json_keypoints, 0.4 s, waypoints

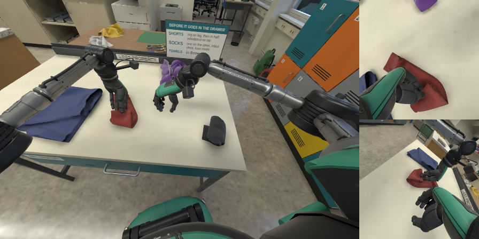R 498 -91 860, -1 0 -100, 47 88 -1, 28, tips 15 25 124, 21 68 126, 4 68 126, -13 69 122, -27 70 109. L 575 87 820, -63 13 -77, -75 16 64, 0, tips 15 -38 126, 20 -53 126, 4 -51 127, -13 -47 121, -28 -49 109. Base. Head -17 41. Camera 163 -25 1226, 58 -22 -79, -29 -96 6
{"right": {"points": [498.6, -90.6, 980.0, 486.5, -112.3, 860.2, 508.9, -70.0, 859.9], "thumb": [15.2, 25.1, 124.1], "index": [21.1, 68.0, 125.6], "middle": [3.9, 68.1, 125.6], "ring": [-12.5, 68.6, 121.7], "little": [-27.1, 70.2, 109.5]}, "left": {"points": [650.7, 72.0, 912.1, 568.0, 89.1, 826.3, 583.0, 85.8, 813.5], "thumb": [14.7, -37.6, 125.7], "index": [20.1, -53.1, 126.3], "middle": [4.1, -51.0, 127.5], "ring": [-12.7, -46.8, 121.4], "little": [-27.9, -48.8, 109.5]}, "base": [0.0, 0.0, 0.000], "head": [-0.300, 0.720]}

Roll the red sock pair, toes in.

{"right": {"points": [498.5, -90.5, 980.1, 486.4, -112.1, 860.3, 508.7, -70.0, 860.0], "thumb": [15.4, 25.7, 124.9], "index": [21.1, 67.8, 125.7], "ring": [-12.5, 68.4, 121.6], "little": [-27.0, 70.2, 109.4]}, "left": {"points": [651.6, 71.7, 909.6, 569.1, 88.3, 823.5, 584.1, 85.2, 810.8], "thumb": [20.8, -80.0, 102.9], "index": [19.3, -29.9, 115.3], "middle": [5.1, -35.8, 119.1], "ring": [-12.6, -47.6, 121.9], "little": [-27.8, -48.7, 109.5]}}
